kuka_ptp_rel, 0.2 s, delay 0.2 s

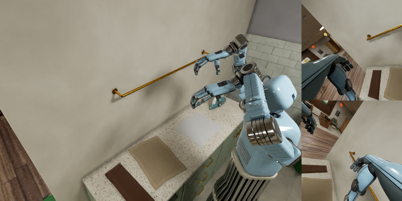R joints 54 112 13 109 -68 101 -143, 301 -312 1664, 0 0 -100, 100 0 0, 108, tips 16 23 126, 25 155 127, 7 155 127, -11 156 122, -28 156 103. L joints 126 48 -55 110 -89 109 -91, 366 -26 1630, 0 0 -100, -100 0 0, 108, tips 16 -23 126, 25 -155 127, 7 -155 127, -11 -156 122, -28 -156 103. Torso joints 681. Camera 632 714 2171, 2 -82 -58, -100 -2 0

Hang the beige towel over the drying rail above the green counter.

R: PTP_REL {A1 -7.64, A2 -4.69, A3 6.23, A4 5.95, A5 -4.91, A6 2.68, A7 7.23}
R: GRIP(83.1)
R: SET_thumb({thumb_x 0.0, thumb_y 5.6, thumb_z -1.6})
R: SET_index({index_x -0.1, index_y -9.7, index_z 0.1})
R: SET_middle({middle_x 0.0, middle_y -9.3, middle_z 0.0})
R: SET_ring({ring_x 0.1, ring_y -9.5, ring_z 0.1})
R: SET_little({little_x 0.9, little_y -8.8, little_z 0.5})
L: PTP_REL {A1 0.24, A2 0.17, A3 0.22, A4 0.12, A5 0.31, A6 0.21, A7 0.10}
SET_torso({t1 -1.2})
